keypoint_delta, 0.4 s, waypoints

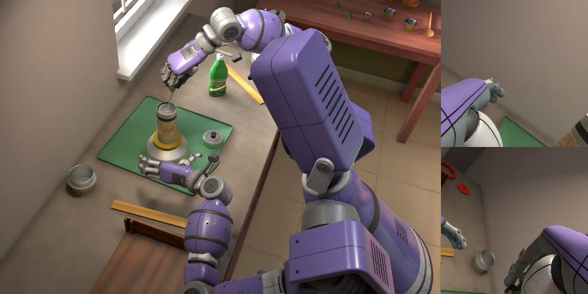R -60 832 962, -27 95 13, -80 -14 -59, 2, tips 15 38 124, 21 58 125, 4 54 125, -13 51 122. L -68 1001 852, -15 37 92, 99 0 16, 96, tips 15 36 106, 21 -129 107, 4 -131 108, -12 -130 105. Base. Camera 1166, 6 75 66, 100 -8 0

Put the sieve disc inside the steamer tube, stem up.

R449537527551509471557514476t501509497i499493498m500497499r500500500 L500500500t500500500i500500500m500500500r500500500 B500500500
